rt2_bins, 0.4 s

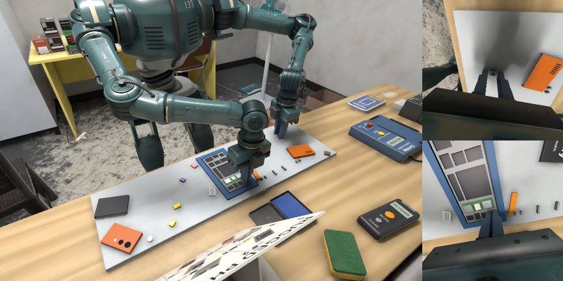R 514 25 36, 0 0 -100, 0 100 0, 3. L 395 270 27, 0 0 -100, 98 -21 0, 21. Base. Camera 868 -296 533, -68 40 -61, 51 86 -1

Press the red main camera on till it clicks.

0 128 128 128 128 128 128 201 128 128 128 128 128 128 236 128 128 128
